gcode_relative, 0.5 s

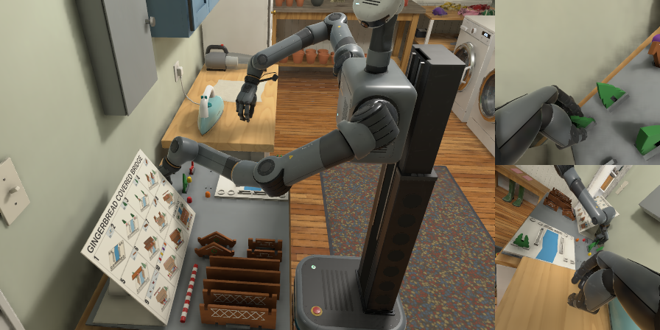R 475 -319 939, 0 0 -100, 42 91 0, 18, tips 17 29 124, 25 64 125, 6 64 125, -13 40 66. L 759 88 822, 0 14 -99, -100 0 0, 16, tips 17 -31 124, 25 -64 124, 6 -63 124, -13 -40 67. Base. Camera 347 1065 1638, 8 -82 -56, -100 -9 -1

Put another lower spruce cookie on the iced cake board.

T1 G91 G1 X0.0 Y0.0 Z0.0 A0.0 B0.0 C0.0 S18.7
T2 G91 G1 X-0.3 Y-0.1 Z-2.4 A0.0 B0.0 C0.0 S0.0
T2 M100 (thumb) 0.1 -4.6 0.1
T2 M100 (index) -0.5 5.7 0.1
T2 M100 (middle) 0.0 5.8 0.1
